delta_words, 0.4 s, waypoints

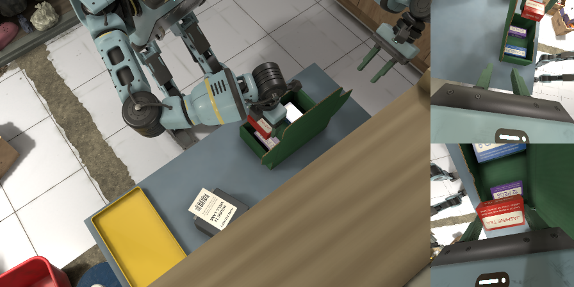R 83 993 510, -1 100 0, 62 1 -78, 83. L 368 911 610, -52 77 -37, -60 -2 80, 39. Base. Camera 1914, -5 91 41, 100 6 0

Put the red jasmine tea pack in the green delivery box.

R right 60 down 22 away 33 tipaway 0 close 8 L down 1 B500500500
